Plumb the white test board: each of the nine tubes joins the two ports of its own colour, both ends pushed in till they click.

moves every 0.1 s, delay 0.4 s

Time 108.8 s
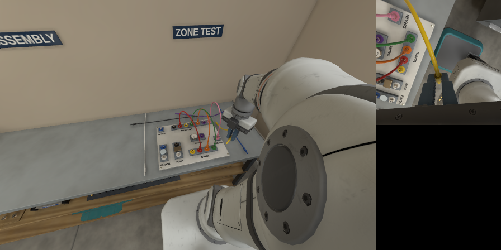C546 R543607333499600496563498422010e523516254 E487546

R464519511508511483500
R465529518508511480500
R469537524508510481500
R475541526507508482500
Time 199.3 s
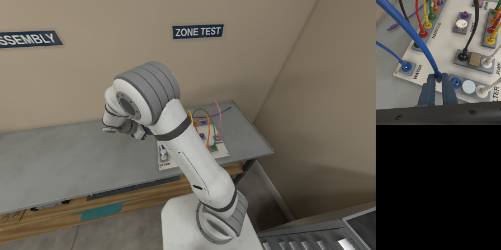C546 R454637363557573539555501417010e480532302 E487546

hold
R500500500
hold
hold
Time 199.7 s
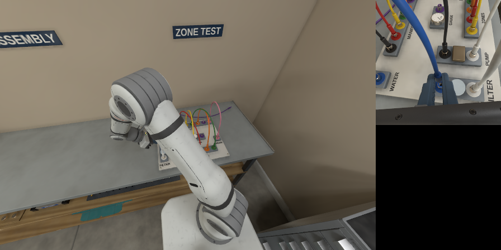C546 R461648359564571529541501409010e476537306 E487546

hold
R499504499
R498507499
R498508499
R499506500
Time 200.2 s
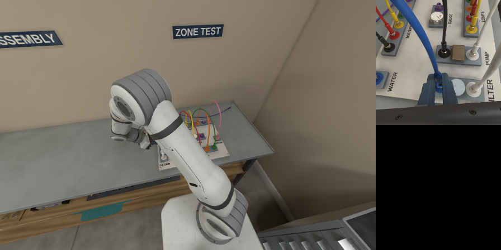C546 R461649359564571529541501409010e475537307 E487546

R500506500
R500507500
R501510500
R500513500500500501500
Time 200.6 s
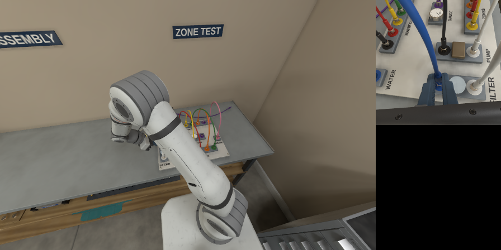C546 R460652358564571529541501409010e474539307 E487546

R500515500499500502500
R501516501
R501516501
R501513501
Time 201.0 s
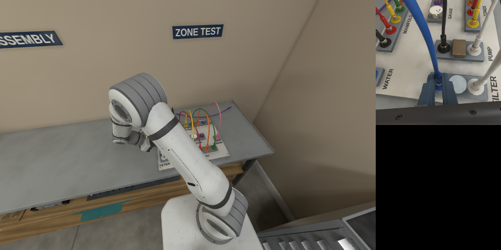C546 R460655358564571529541501409010e472540308 E487546

R501514501
R501513501
R500506501
R499500500499500502500
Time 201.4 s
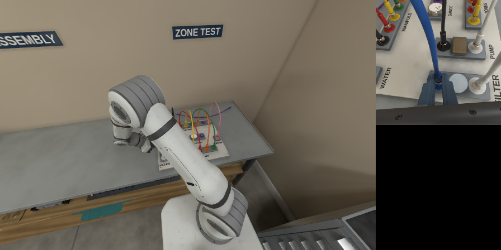C546 R460657359564571530541502409010e470542310 E487546

R499498500
hold
hold
R499499500500500500514
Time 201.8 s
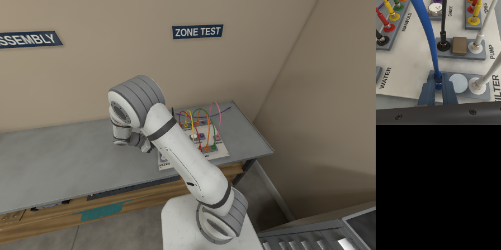C546 R460656358564571529541501409010e470542309 E487546

hold
R500500500
hold
hold
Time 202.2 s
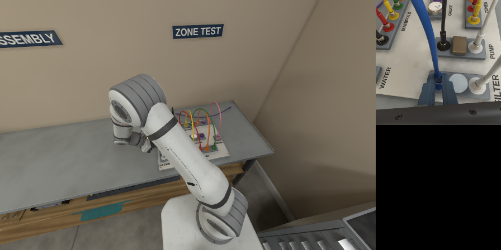C546 R461656358564572529540501409010e471541309 E487546

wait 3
R490491495
R479481492
R472475498497502501500
R472476509493504502500
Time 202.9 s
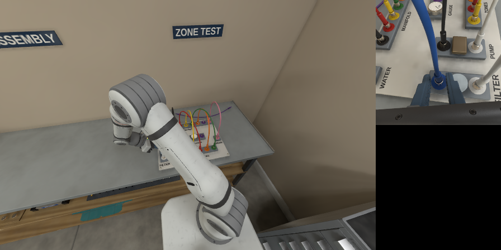C546 R461656358564571529540501409024e471541309 E487546

R479484528489507505500
R486492542486510507500
R491497550484511509500
R492500551483511511500
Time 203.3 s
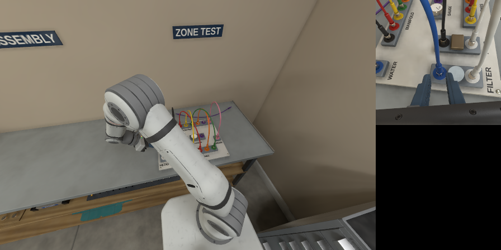C546 R453650357564572527540500408024e471540307 E487546

R493501550483511514500
R495501551484512518500
R499501551485513522500
R504502550487513526500
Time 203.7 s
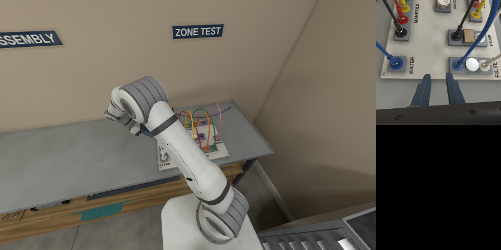C546 R446645372558581504528485405024e471547319 E487546

R512503548490513528500
R520503545494514530500
R527503541499514530500
R533503538503513529500
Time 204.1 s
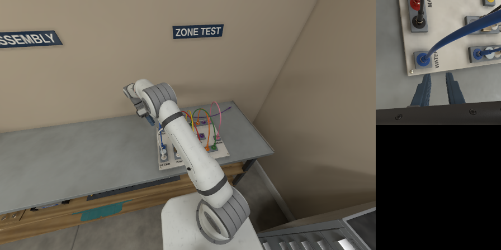C546 R443645394534590474517467407024e476562339 E487546

R537503534506513526500
R540504533509513524500
R542505531512513522500
R543508530513513520500
